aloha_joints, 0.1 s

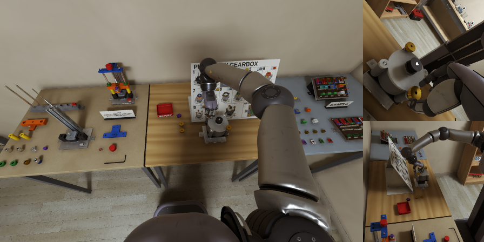R joints 96 22 60 53 125 106 22, 509 -162 136, 1 0 -100, -100 -7 -1, 17, tips 13 19 104, 12 60 106, 6 37 58, -8 34 52. Torso joints 809. Base. Camera 122 -6 670, 55 -4 -83, -7 -100 0
[1.671, 0.392, 1.052, 0.932, 2.185, 1.845, 0.380, 0.21, 0.013, 0.019, 0.104, 0.012, 0.060, 0.106, 0.006, 0.037, 0.058, -0.008, 0.034, 0.052, 0.809, 0.000, 0.000, 0.000]

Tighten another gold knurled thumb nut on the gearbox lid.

[1.748, 0.365, 0.988, 1.156, 1.912, 1.821, -0.063, 0.22, 0.012, 0.018, 0.104, 0.012, 0.060, 0.106, 0.006, 0.037, 0.060, -0.008, 0.033, 0.055, 0.809, 0.000, 0.000, 0.000]
